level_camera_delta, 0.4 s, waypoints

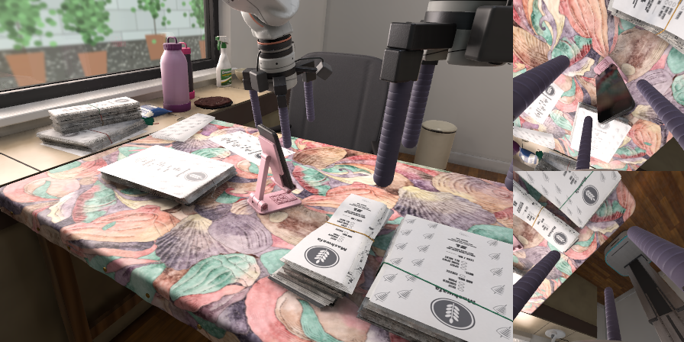R 174 131 307, 0 100 0, 84 0 -54, 116. L 66 230 709, 18 97 15, -1 16 -99, 116. Camera 414, 1 43 90, 100 -2 0

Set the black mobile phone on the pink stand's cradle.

R500499499500500500500 L486417481500500500500
